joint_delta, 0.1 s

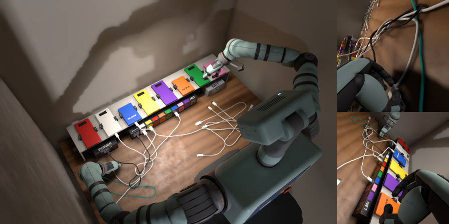R joints 67 72 -63 97 127 -63 -28, 497 -224 1043, 9 -2 -100, 26 97 0, 10, tips 15 24 90, 14 55 91, 5 37 63. L joints 21 47 -18 67 116 -83 -88, 453 367 799, 30 -2 -95, 8 100 0, 4, tips 14 -27 90, 15 -50 91, 6 -37 62. Torso joints 317. Base. Camera -86 446 2074, 44 -32 -84, -56 -83 2

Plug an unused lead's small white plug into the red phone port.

R501500500500500500501499t500500500i500501500m500500501 L500498500496498500496496t502491496i502509496m500500497 B500500500
